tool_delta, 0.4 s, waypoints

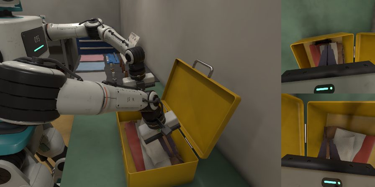R 130 477 443, 41 90 10, -88 43 -21, 10. L 20 417 637, 14 99 3, 96 -15 23, 1. Base. Camera 511, 1 46 89, 100 -3 0

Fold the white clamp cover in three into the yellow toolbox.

R510501500500500500500 L496507510498500500501 B500500500
